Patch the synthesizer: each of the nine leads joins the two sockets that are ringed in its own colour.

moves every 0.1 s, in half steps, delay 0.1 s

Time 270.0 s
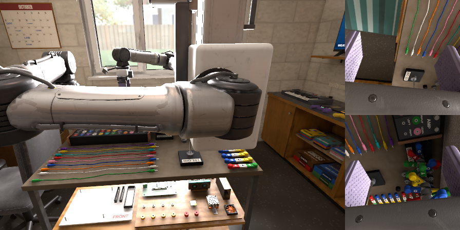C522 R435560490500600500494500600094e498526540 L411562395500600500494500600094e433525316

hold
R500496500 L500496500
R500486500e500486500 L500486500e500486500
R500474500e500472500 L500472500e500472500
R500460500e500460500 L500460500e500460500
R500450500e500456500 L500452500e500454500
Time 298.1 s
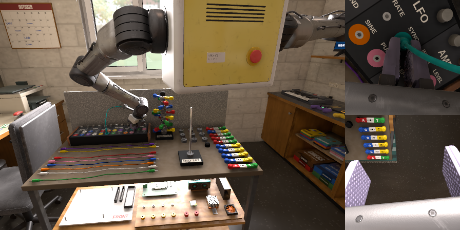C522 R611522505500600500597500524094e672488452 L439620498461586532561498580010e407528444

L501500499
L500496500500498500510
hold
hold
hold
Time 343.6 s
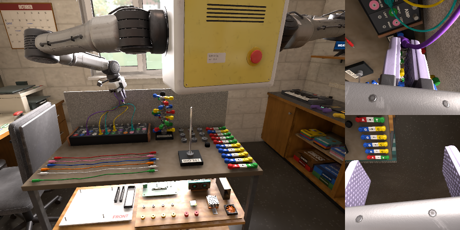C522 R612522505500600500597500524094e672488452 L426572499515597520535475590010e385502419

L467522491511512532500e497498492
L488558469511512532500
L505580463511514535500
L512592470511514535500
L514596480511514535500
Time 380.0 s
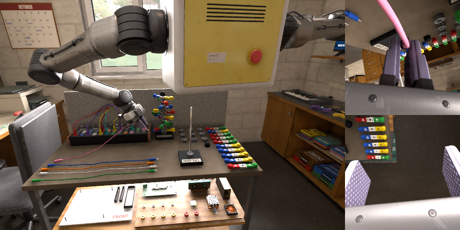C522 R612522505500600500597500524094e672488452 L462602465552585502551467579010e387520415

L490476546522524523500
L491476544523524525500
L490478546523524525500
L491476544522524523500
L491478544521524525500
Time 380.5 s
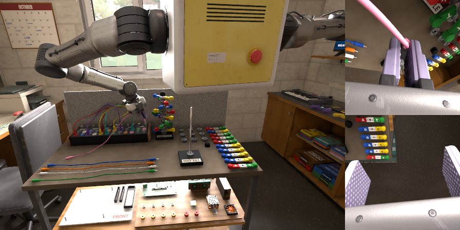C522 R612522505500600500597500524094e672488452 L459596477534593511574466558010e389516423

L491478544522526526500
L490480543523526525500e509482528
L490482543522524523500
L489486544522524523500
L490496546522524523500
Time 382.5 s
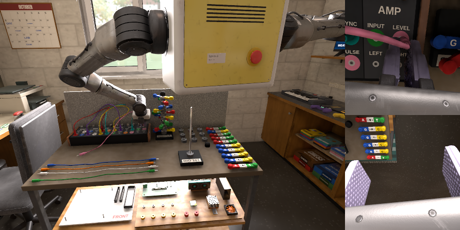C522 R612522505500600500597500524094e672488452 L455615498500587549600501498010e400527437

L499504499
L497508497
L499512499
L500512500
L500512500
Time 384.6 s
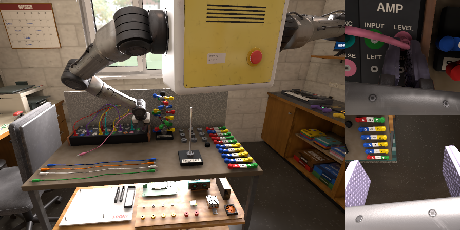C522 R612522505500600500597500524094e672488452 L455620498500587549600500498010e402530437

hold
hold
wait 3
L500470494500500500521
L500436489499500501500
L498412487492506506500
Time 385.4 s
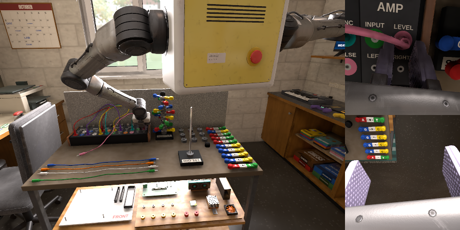C522 R612522505500600500597500524094e672488452 L455618497500587549600501499021e401529436

L497408486482510510500e481420515
L492410485474514513500
L482418478469516515500
L467438468468518516500
L452458460467518518500
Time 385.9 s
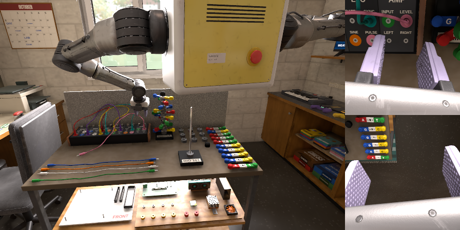C522 R612522505500600500597500524094e672488452 L453595493496594535599509489042e396511438

L439486456467518518500
L435506458468518516500
L431520460469518518500e491494486
L432522461468518519500e492508485
L435522461468516519500e492514485
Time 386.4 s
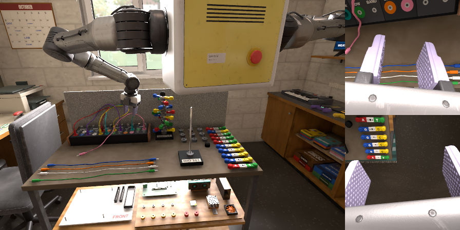C522 R612522505500600500597500524094e672488452 L438592483484598510593518469042e392502435

L437522462469516518500e495518487
L435526464469518518500e495516490
L435522464468518516500e500512497
L435522464469516518500e500520494
L437522465469516518500e498524490
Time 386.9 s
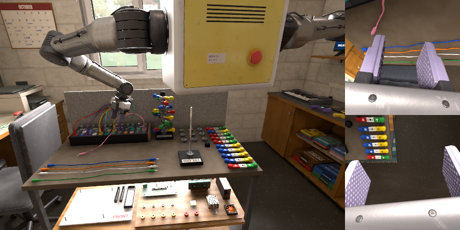C522 R612522505500600500597500524094e672488452 L421597474468594486583521449042e391505432

L437524462469518518500e501522496
L437524465469518518500e501526493
L437524465469518518500e504526498
L438524464469516518500e503528494
L440526468469518518500e506532497
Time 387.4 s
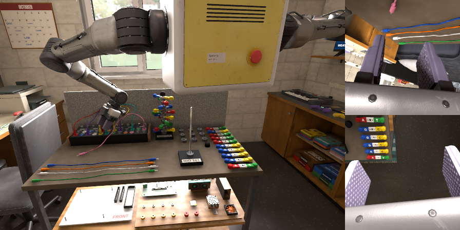C522 R612522505500600500597500524094e672488452 L404604464450581468571517432042e391512430

L441528466469518518500e507532498
L442532468469518518500e511532505
L444536469469516518500e514542502
L445542470471516516500e517548502
L453548472475516515500
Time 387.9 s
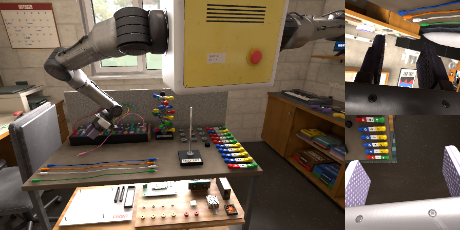C522 R612522505500600500597500524094e672488452 L389611456433561458557507418042e393521430

L463550478483510509500
L474546484493504504500e514544491
L486530492499502501500
L494512495
hold
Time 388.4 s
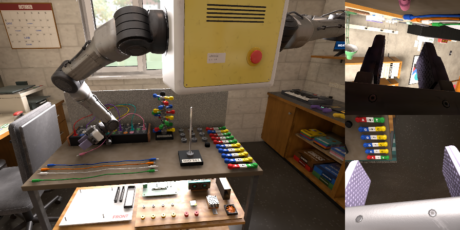C522 R612522505500600500597500524094e672488452 L380623451425550456551500414042e398532429

hold
L496524504500506500490
L493548507500512500500
L497554506500512500500
L499542504
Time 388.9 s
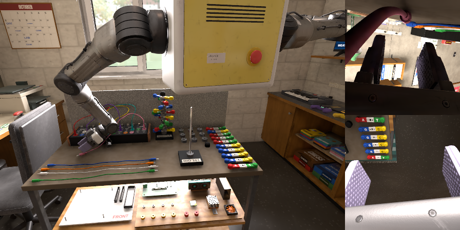C522 R612522505500600500597500524094e672488452 L379627452423550459547500412042e400535430

L499524501
hold
L500504500501502499468
hold
hold
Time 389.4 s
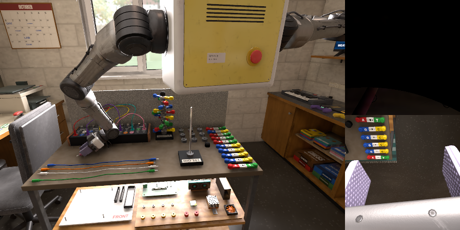C522 R612522505500600500597500524094e672488452 L379633452422549462544500410020e403539431

hold
hold
hold
hold
hold
L509474503501498499500
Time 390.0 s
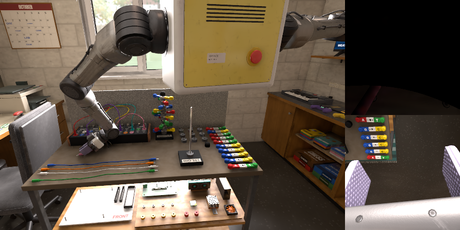C522 R612522505500600500597500524094e672488452 L379633452422550462544500410010e403539431

L516442509505498494500
L525414521512496487500
L531404529516494480500e451420476
L544404538521492475500e457422476
L552412549523490472500e467432477
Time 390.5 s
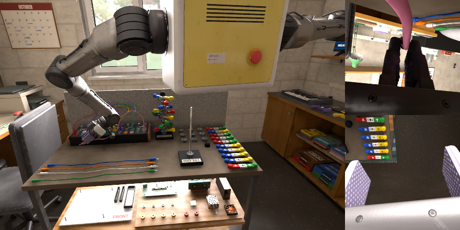C522 R612522505500600500597500524094e672488452 L385615457429561465547503412010e394526427

L560420556526490472500
L563424562526490472500
L567430566525490471500
L567434569526490470500
L567436569526490470500
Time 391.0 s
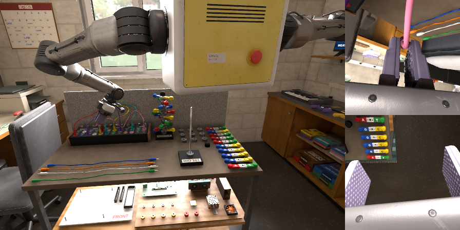C522 R612522505500600500597500524094e672488452 L401595472450583476556509418010e389514424

L567436566526490472500
L568438567526492472500e502478513
L568440567527492471500e503480514
L568440567526492470500e505484515
L567440566526490470500e506486517
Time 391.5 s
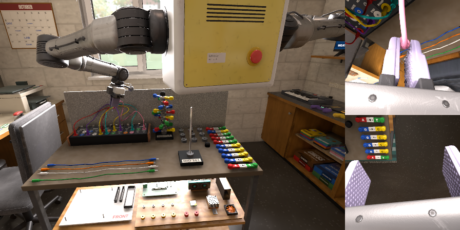C522 R612522505500600500597500524094e672488452 L419579489476597494565512425010e389508426

L570444563526490472500
L571452556526492472500
L563482524523492475500
L546518486521494478500
L524554451521494478500
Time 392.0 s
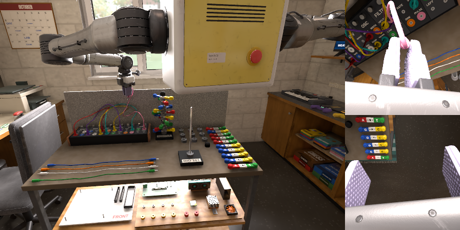C522 R612522505500600500597500524094e672488452 L436569501499599514574510433010e390507429

L505574436522492474500
L497592442523492472500
L495602459523492472500e487538432
L495608479523492475500e497538459
L493606490521492478500e505544474
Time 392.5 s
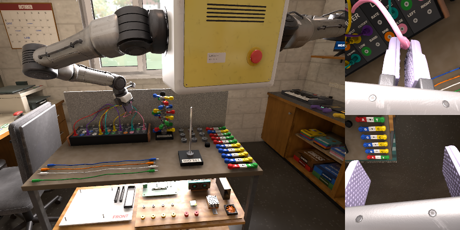C522 R612522505500600500597500524094e672488452 L437591488520592534580505440010e385516412

L496598496514496485500e511546491
L499584499e516544507
L501562501e515532514
L500544500
L499524499
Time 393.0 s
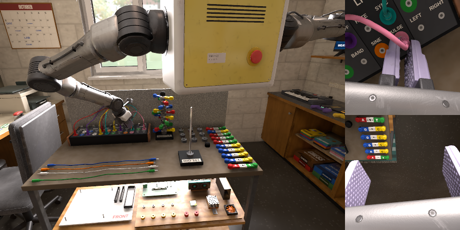C522 R612522505500600500597500524094e672488452 L436613487526587542582503442010e388527411

hold
hold
hold
L499504501
L499508501
L500510500
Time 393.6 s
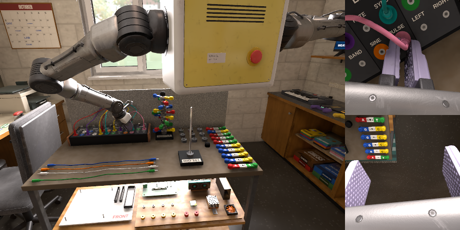C522 R612522505500600500597500524094e672488452 L436615487526587541582503442010e388528411

L500510500
L500512500
L500514500
L500520497
L501522496499500501500
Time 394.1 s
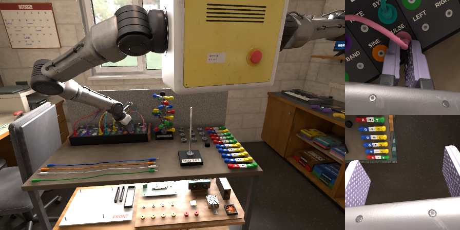C522 R612522505500600500597500524094e672488452 L436617487527587542582503442010e389529411

L500520494496500502500
L500524492
L501526490494500503500
L501524490494500503500
hold
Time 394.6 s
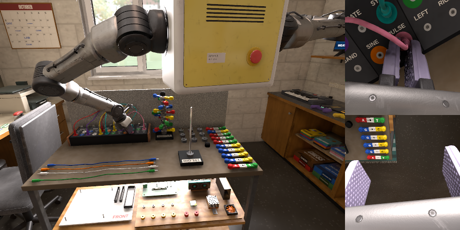C522 R611522505500600500597500524094e672488452 L436619487527587542581502442010e390531412

hold
L500514494497498503500
L500504497499498501500
L500500500499500501500
L500496500499500501511
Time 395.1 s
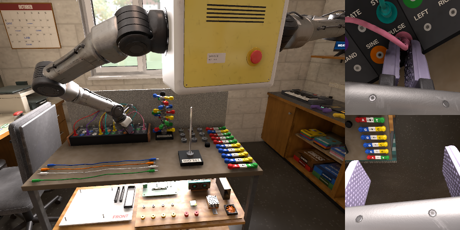C522 R612522505500600500597500524094e672488452 L436619487527587542582503443010e389531412

hold
hold
hold
hold
hold
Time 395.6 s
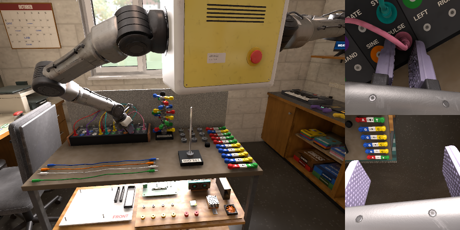C522 R612522505500600500597500524094e672488452 L436619487526587541582503443021e389531412

hold
hold
L497472497
L494440495
L490412490496504507503
L487402488491508516500
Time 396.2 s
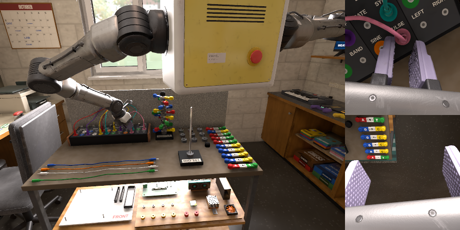C522 R612522505500600500597500524094e672488452 L435611486526587541582503442021e388527410

L481400479487512523500e480438489
L469410471482514527500
L452438455481516532500
L439470442480516530500
L430498437480516530500
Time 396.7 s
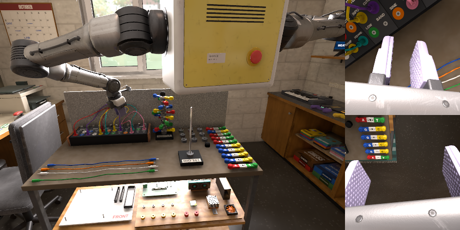C522 R612522505500600500597500524094e672488452 L427590479508596527573513432024e382513405

L427514437481514532500
L429522438481514532500
L432522438481516532500
L432522438481516532500
L432522438482514530500
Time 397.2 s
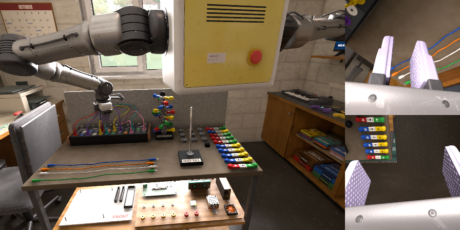C522 R612522505500600500597500524094e672488452 L409594463484598512558519421024e380510396

L433524440481514529500
L430524440480514530500
L432522441481514532500
L433522440481514532500e498494484
L433522440482516530500
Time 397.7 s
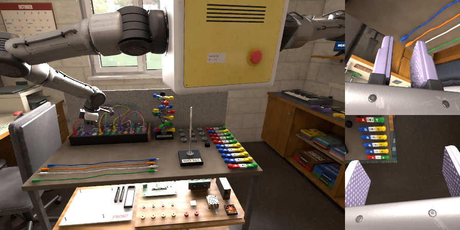C522 R612522505500600500597500524094e672488452 L391600447458591500542519411024e380509389

L433522442482516530500
L436524440481514532500
L436524440481514532500
L435524441482514530500
L435524441482514530500
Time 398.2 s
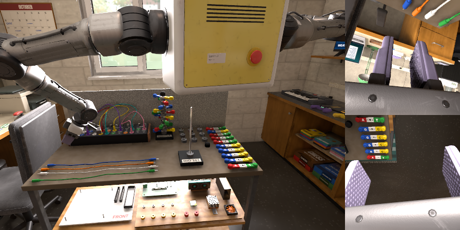C522 R612522505500600500597500524094e672488452 L373606432435575494524513404024e380510385

L437530441481516532500
L442536445481516532500
L446544449484514529500
L453550456487512523500
L464552466491508516500e511538532
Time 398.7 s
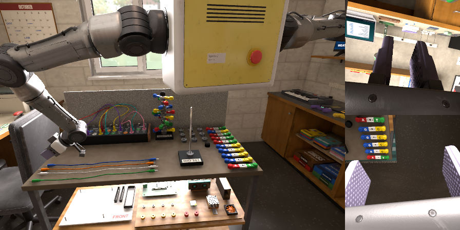C522 R612522505500600500597500524094e672488452 L358615418416554494509503400024e381516386

L477546478
L488528492
hold
hold
hold
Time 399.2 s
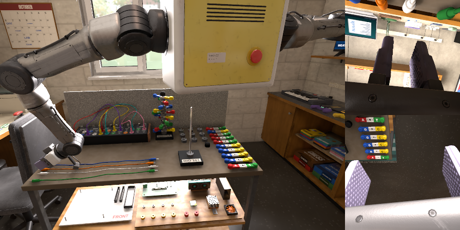C522 R612522505500600500597500524094e672488452 L353623414413550494507500400024e383523391

L500500500
hold
L500514500
L500538503
L500552503
L501550501
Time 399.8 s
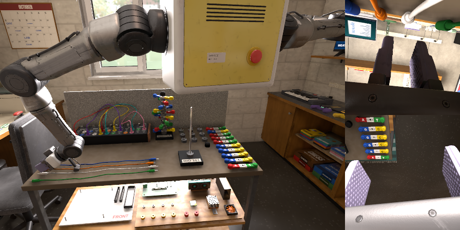C522 R612522505500600500597500524094e672488452 L353628414413550494507500400024e384525393

L500532500
L500514500
hold
hold
L500504500500500500475
hold
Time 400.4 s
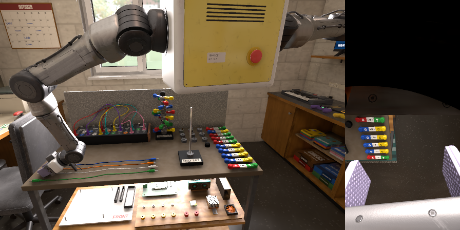C522 R612522505500600500597500524094e672488452 L353633414413550494507500400024e387531396

hold
hold
hold
hold
hold
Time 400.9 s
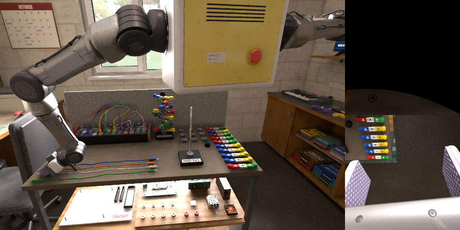C522 R612522505500600500597500524094e672488452 L353633414413549494507500400010e387531397

hold
L507474504503498497500
L514446508507494493500
L513430512514486488500
L513434521521480481500
L515440531525478479500
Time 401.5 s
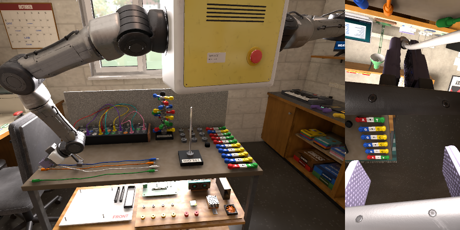C522 R612522505500600500597500524094e672488452 L356622416417555492514506401009e383523392

L514446535525478479500
L511452541525476479500
L513458545525476479500
L511462549525476479500
L511466549525478479500
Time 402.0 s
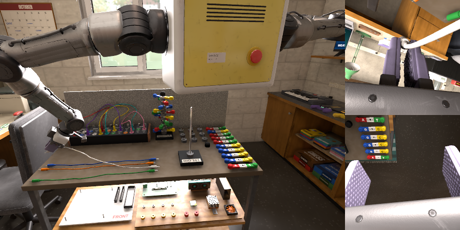C522 R612522505500600500597500524094e672488452 L359609426431572490537522410009e380511383

L509468552526478478500
L509472552526478478500
L507474554525476479500
L507476554525476479500
L509476555525476479500
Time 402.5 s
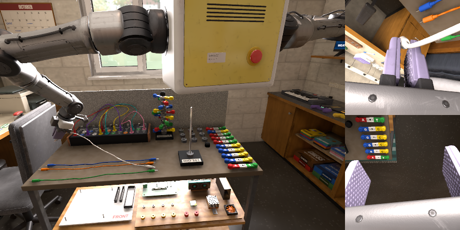C522 R612522505500600500597500524094e672488452 L362602440448585495559532426009e380507382

L507476554525478479500
L507478554525478479500
L509478552526478478500
L509478552525476477500
L509478552523476478500
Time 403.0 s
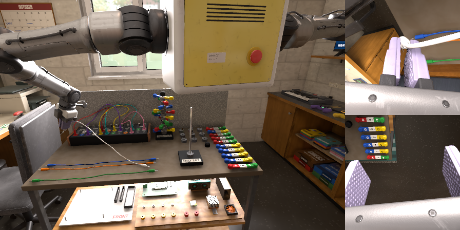C522 R612522505500600500597500524094e672488452 L364595455468594508581532450009e379506384

L509480552525476479500
L509480552526478481500e498490514
L507480551525478479500e499492513
L507478551525478479500
L508482549523476478500
